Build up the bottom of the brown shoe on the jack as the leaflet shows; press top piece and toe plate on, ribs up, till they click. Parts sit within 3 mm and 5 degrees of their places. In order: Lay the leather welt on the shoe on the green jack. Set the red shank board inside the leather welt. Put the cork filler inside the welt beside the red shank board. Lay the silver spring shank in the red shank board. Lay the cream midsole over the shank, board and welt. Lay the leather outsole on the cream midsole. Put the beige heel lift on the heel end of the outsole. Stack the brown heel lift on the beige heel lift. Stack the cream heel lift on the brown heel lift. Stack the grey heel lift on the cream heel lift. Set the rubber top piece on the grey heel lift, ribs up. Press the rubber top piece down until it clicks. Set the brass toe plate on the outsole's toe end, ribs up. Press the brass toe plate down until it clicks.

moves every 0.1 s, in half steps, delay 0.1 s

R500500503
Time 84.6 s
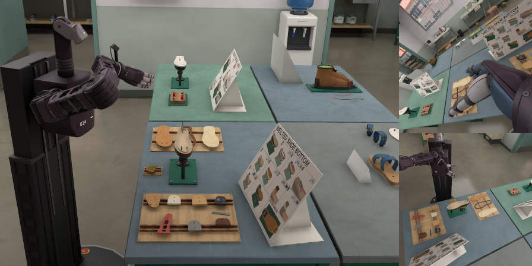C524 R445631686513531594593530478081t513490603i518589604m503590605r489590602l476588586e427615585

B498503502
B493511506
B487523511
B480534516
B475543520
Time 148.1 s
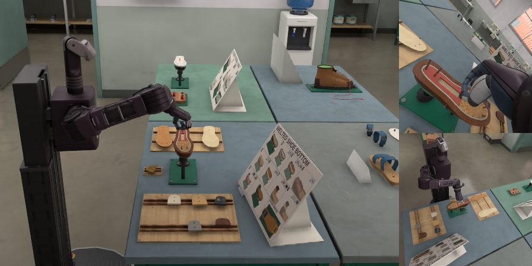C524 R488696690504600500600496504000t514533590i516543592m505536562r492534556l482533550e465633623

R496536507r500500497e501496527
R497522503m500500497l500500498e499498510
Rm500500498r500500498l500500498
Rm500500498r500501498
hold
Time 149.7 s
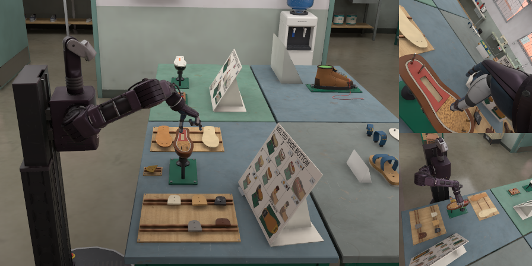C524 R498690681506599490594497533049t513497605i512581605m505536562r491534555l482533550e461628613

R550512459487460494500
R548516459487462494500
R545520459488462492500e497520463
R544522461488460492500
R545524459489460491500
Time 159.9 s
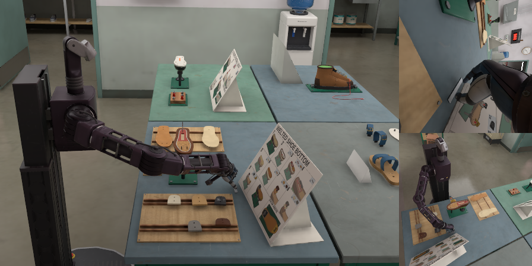C524 R540735651555583511480500598016t513518604i513558605m505536562r492534555l482533549e464682599

R500498503500502500500
R503500503500504500500t500499500
R506500502499506502500
R510500501499508502500
R513500503499510502500
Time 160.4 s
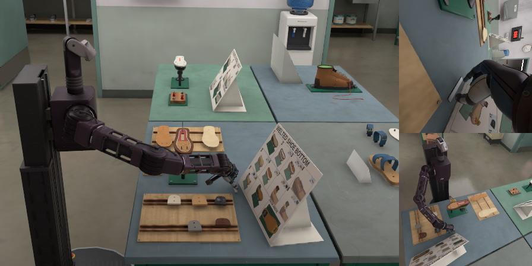C524 R541735651555583509483500599019t512517604i513561605m505536563r492534556l482533550e464681601

R513502503502510501500
R510506503500508500500
R509508502500506500500
R504510501
R502508501500502500500
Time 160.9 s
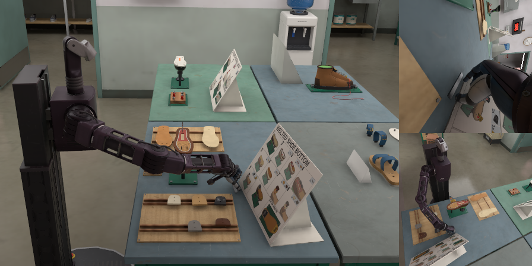C524 R544737651554584506489500599019t512517604i513561605m505536563r492534556l482533550e465682603

hold
hold
R495500503499498502500
R490500502
R487500502500496503500i500500501
R484500500499494504500
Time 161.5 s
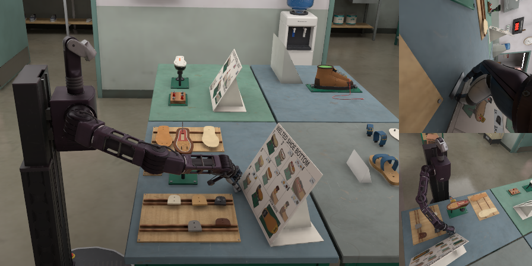C524 R544738652554584506489500599020t512517604i513561605m505536563r492534556l482533550e465683604

R483500501499492504500
R485500503499490504500
R485500503499490504500
R487500502499490504500
R487500502499490504500
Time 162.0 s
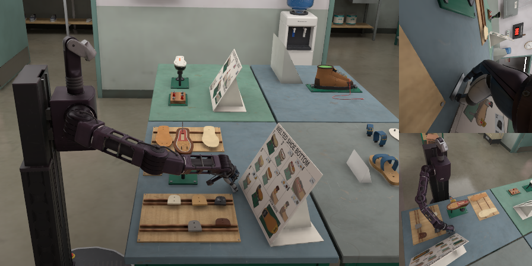C524 R541738652551586509483500599020t512517604i512562606m505536563r492534556l482533550e465683603

R487500502499490504500
R487500502497490503500
R489500501497490503500
R490500502497488503500
R490500502500490503500i501500499
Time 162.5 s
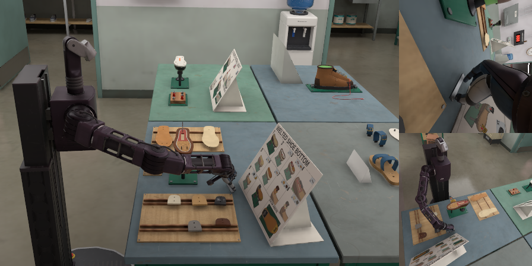C524 R538737652547587512474500597020t512517604i512562606m505536563r492534556l482533550e465683604

R490500502500490503500
R490500502497490503500
R490500502497490503500
R490500502499492502500t501503500i500498500m500500499
R492500501499492502500t501508499i500494499m500500498r500500498l500500498
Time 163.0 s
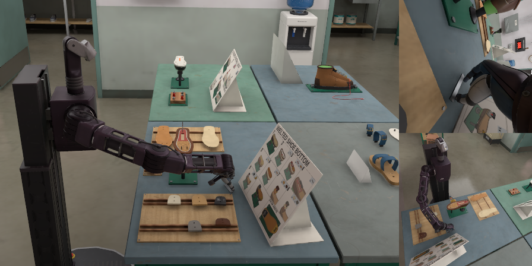C524 R536738652544589515467500594020t512517604i513561605m505536563r492534556l482533550e466683606

R494500500499494502500m500500497l501500498
Rm500500497r500500497
Rt501501500i500499500m500500497l501500498
R497496503t501499501i500501501m500500497r500500498l500500498
R499492502t501498501i500502501
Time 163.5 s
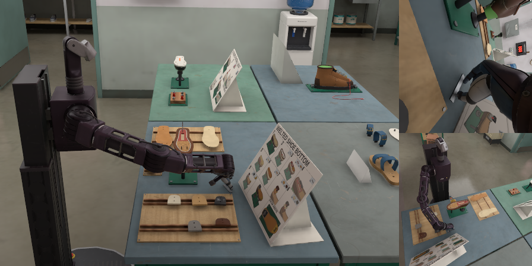C524 R535738652542589517463500593011t512523603i513556604m506536558r492534553l483533548e466683607

R500484503t501498501i500502501m500501500r500501499
R503478503t500498500i500502500m500500502r500501500
R502478504t500496500i500504500m500500505r500500504l500500503
R502484501
R499490502r500499503l500500503
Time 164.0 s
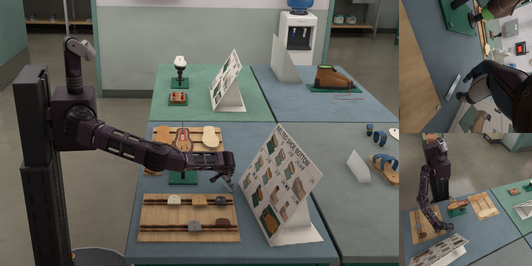C524 R536734653542589517463500593017t512519604i513560605m506536560r492534554l482533548e466681606

hold
R499498502
hold
hold
hold
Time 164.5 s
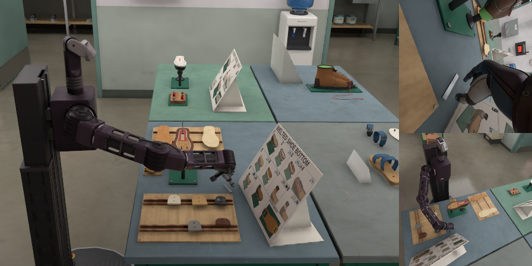C524 R536733652542589517463500593019t512517604i513562605m506536562r492533556l482533550e466681607

Rt500499500i500501501
Rt500493501i499508502
Rt500485501i500514501
Rt500478500i500522499
Rt501482499i501520497
hold
Rt500493498
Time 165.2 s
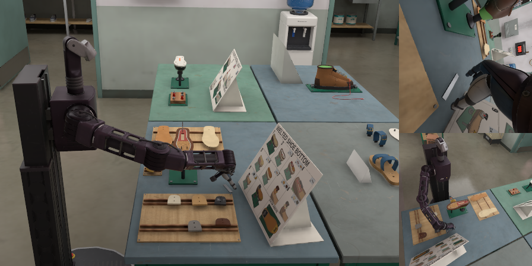C524 R536733652542589517463500593052t512497605i512585605m506536562r492533556l482533550e466681607

hold
hold
hold
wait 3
R497498503500508503500t501506501i500493501
R496496502503516505500t501512498i500488495
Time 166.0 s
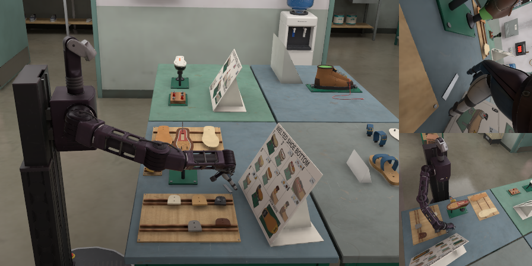C524 R536733652542589517463500593060t512490603i513588604m506536562r492533556l482533550e466681607

R497496500505524507500t500515491i500488492e494492476
R497496500505528510500t500513487i500491488
R497496500505534510500t500510489i500492489
R497494503507538511500t500511494i500490494
R496494502507540511500t501511498i501490497
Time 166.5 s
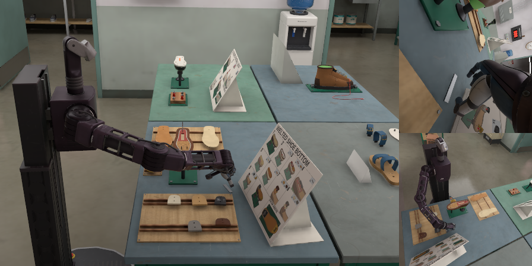C524 R536733652539591511483495598033t513508593i513571594m506536562r492533556l482533550e465679602

R496496502507540511500t501506499i501495499
R497498500505538512500i500495500
R499498502505538512500i501496500
R499496502507540511500i500496500e499472489
R496498502508540512500t500502500i500498500
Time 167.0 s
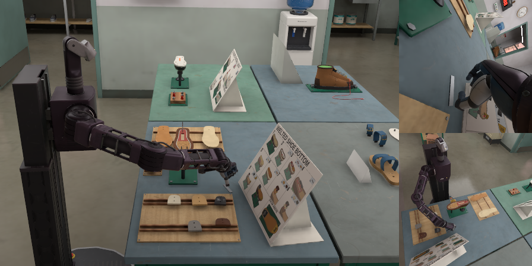C524 R535733652531595503520490597018t514518590i514559591m506536562r492533556l482533550e463675596

R497498500508540512500t499500500i500499500
R497500500505538512500t500503499i501496499m500500499r500501498l500500499
R497498500505540512500t500501500i500499500m500500501r500501500l501500500
R497498500505540512500t500504499i500497499m500500499r500500499l500500499
R497500500507540511500t500501501i499502501m500500501r500500501l500500501
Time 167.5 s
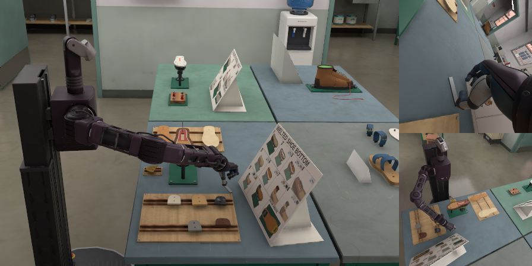C524 R535733651522598499552489585014t514520590i515556591m506536562r492534555l482533550e464666596

R499500502507540511500
R497502500507540514500e507480514
R497502503507540514500i500501500e500500503
R497504500507540514500
R498502499507540511500
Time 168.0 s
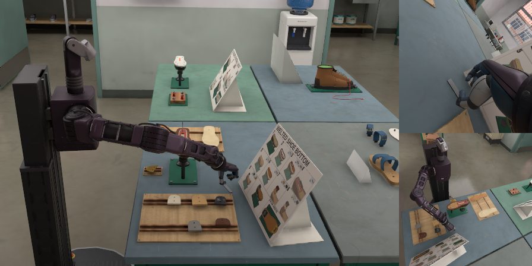C524 R534734651511599499578492562014t514521591i514558592m506536562r492534555l482533550e466662599

R498502499505534510500
R499502502504528508500
R499502502503520505500
R499500502502514504500
R497498500502508501500
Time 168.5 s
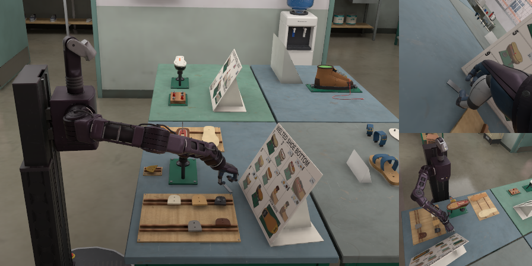C524 R534735651504600501591496541014t514521591i514558592m506536562r492534555l482533550e466662600

hold
hold
hold
hold
R499512502
R499524502499500502500
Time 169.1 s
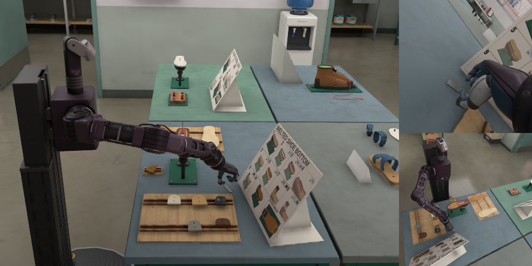C524 R534735651504600502592496539014t514521591i514558592m506536562r492534555l482533550e466663600

R499530502
R499528502
R497522500
R497514500
hold
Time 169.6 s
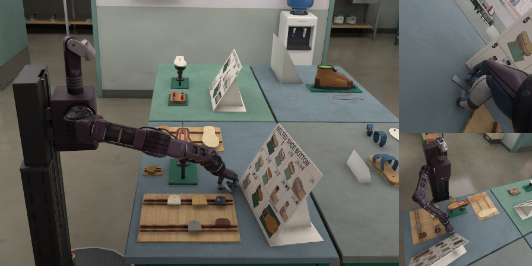C524 R534741651503600501592497539014t514521591i514558592m506536562r492534555l482533550e467667602

hold
R499504502499500502500t501505500i501495500
R499502502497500503500
R497502503499500504500
Ri500495500
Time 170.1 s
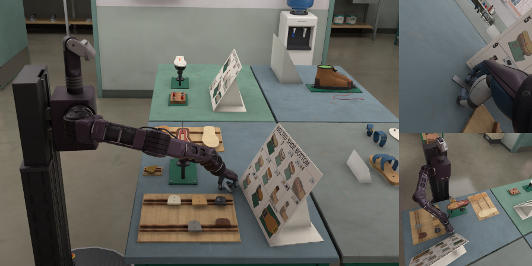C524 R534741651501600501592499539008t515525590i515554591m506536562r492534555l482533550e467667602

R497502503499500502500i500495500
Rt500501500
R497502500t500502500i501495500
Rt500503500
Rt500503500i501496500
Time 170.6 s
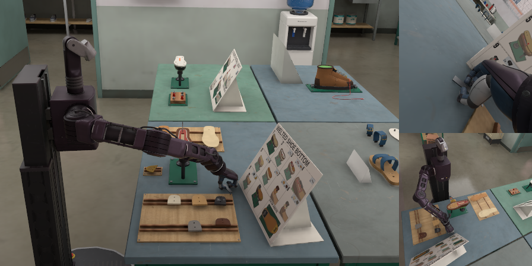C524 R534741651501600500592499539003t515527590i515549591m506536562r492534555l482533550e467667603

Rt500500499i500499500
Rt500503498i500497498m500500498r500500498l500500498
Rm500500497
Rt500504498i500496498r500500497l501500498
R497500500m500500497l501500498
R497498500t501504499m500500497r500500498
R497494500r500500498l500500498
R497490500m500500497r500500498l500500498
R499486502
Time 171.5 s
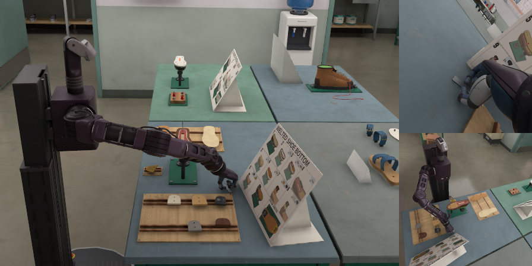C524 R534741651500600500592500539003t515527590i515548591m506537557r492534551l482533547e467666602

R499484502t500504498m500500498r499500498l500501498
R499484502
R499486502
R497490503m500501499r500501499l500501499
hold
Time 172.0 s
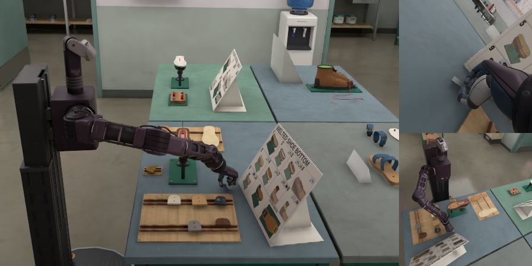C524 R534738651501600500592499539003t515527590i515548591m506537555r491534549l482534544e467665602

hold
hold
R497486500
R497472500
R497456503500502500500
R495444506500504500500
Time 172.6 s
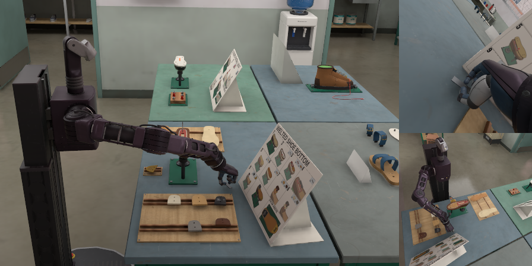C524 R534735651501600500592499539003t515527590i515548591m506538554r492535548l482535544e467663601

R488432511500506500500
R481422516502508501500e494448495
R475418523502510501500e491446495
R466416531500510503500e490448497
R456420539500512503500e490450499
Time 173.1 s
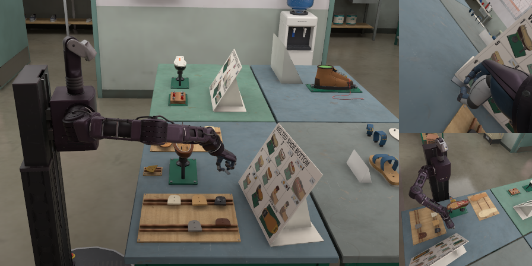C524 R530717654500600501594499533003t515527590i515548591m506538554r492535548l482535544e464651599

R450426547502512501500e492452506
R445432553502512501500e492452512
R441438555502510501500e493454518
R438444558500512503500
R435450558500512503500
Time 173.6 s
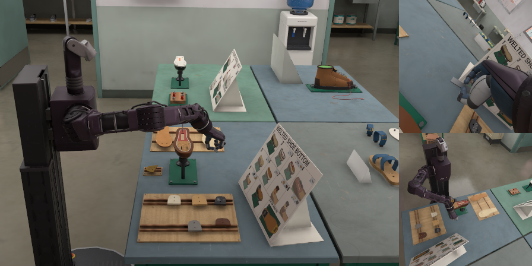C524 R519702664499600502597500524003t515527590i515548591m506538554r492535548l482535544e463641601

R433456561502512501500
R431460563502510501500
R430464564503510503500
R429470566502512504500e497462553
R429482566500512503500e495458561
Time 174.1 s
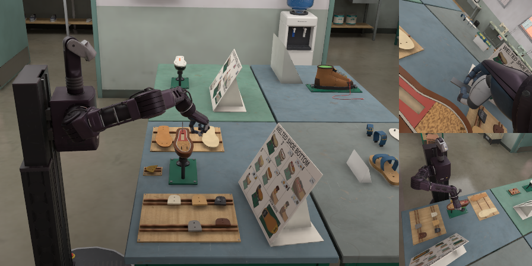C524 R503691678499600504599501515003t515527590i515548591m506538554r492535548l482535544e462632609

R430498564502510501500e490454570
R442520553502508501500e497472563
R458538538502506501500
R476546522
R489544509500502500500
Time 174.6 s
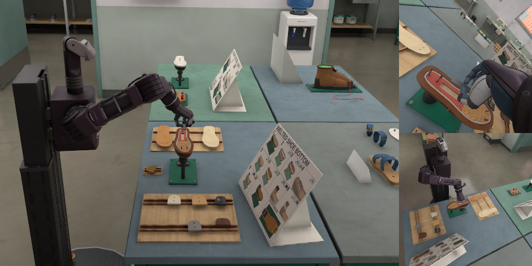C524 R488694692498600505600502506003t515527590i515548591m506538554r492535548l482535544e462626625

R497534503500502500500
R497524500
R499512502
hold
hold
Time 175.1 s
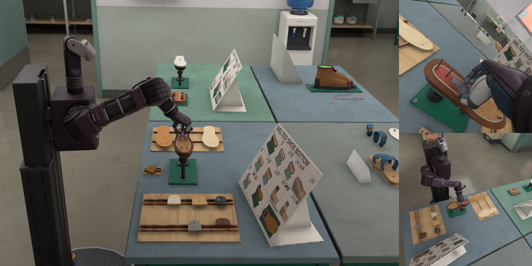C524 R487700693497600505600502505003t515527590i515548591m506538554r492535548l482535544e464629626

hold
hold
R499502502500502500500
R499506502500504500500
R499508502500504500500
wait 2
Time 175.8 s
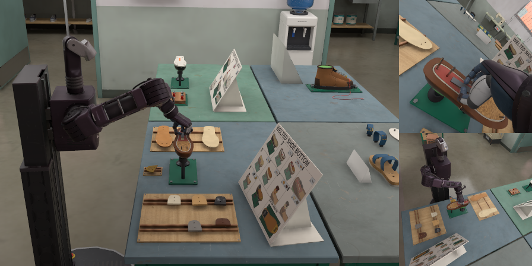C524 R488702693497600506600503503003t515527590i515548591m506538554r492535548l482535544e464630627

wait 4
R497504500
R497508500
hold
R499504502
hold
